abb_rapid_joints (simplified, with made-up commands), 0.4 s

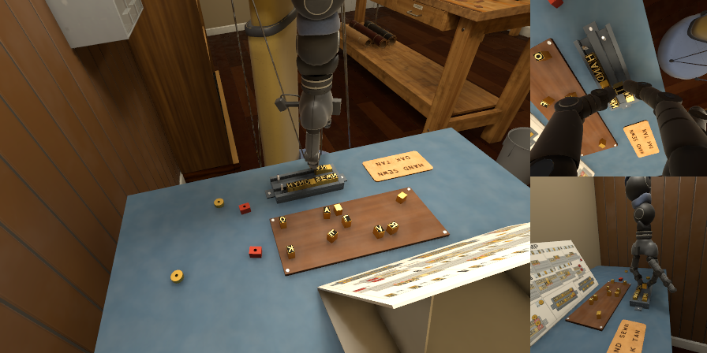R joints -7 109 -63 127 -19 -16 6, 218 -653 85, 0 0 -100, -14 99 0, 64, tips 0 -16 177, 15 16 179, -15 125 156. Torso joints 885. Base. Camera 353 -1179 528, -34 65 -68, 92 38 -10
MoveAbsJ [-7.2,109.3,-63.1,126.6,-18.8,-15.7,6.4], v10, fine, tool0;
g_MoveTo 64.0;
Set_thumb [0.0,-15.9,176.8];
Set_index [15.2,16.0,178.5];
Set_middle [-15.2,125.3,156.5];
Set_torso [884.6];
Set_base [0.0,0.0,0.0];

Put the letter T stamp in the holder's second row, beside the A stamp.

MoveAbsJ [-7.4,107.5,-62.9,126.2,-19.2,-16.9,6.2], v50, fine, tool0;
g_MoveTo 49.4;
Set_thumb [0.0,-8.5,174.5];
Set_index [15.2,3.3,173.4];
Set_middle [-15.2,126.6,155.5];
Set_base [0.0,0.1,0.0];
